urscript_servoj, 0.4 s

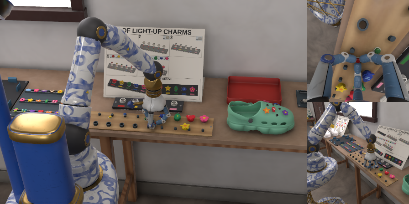R joints 6 34 -28 113 26 39 -42, 432 -195 0, 0 2 -100, 99 -13 -1, 10, tips 0 -13 133, 11 7 133, -11 6 133. Torso joints 451. Base. Camera -1129 -495 1236, 80 15 -58, 16 -99 -4
servoj([0.0993, 0.5977, -0.4819, 1.9807, 0.4509, 0.6804, -0.7384])
rq_move(237)
set_thumb([0.000, -0.013, 0.133])
set_index([0.011, 0.007, 0.133])
set_middle([-0.011, 0.006, 0.133])
set_torso([0.451])
set_base([0.000, 0.000, 0.0000])

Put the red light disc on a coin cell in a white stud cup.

servoj([0.0759, 0.5604, -0.5050, 1.9736, 0.4209, 0.7232, -0.7087])
rq_move(255)
set_thumb([0.000, -0.010, 0.130])
set_index([0.007, 0.005, 0.130])
set_middle([-0.007, 0.005, 0.130])
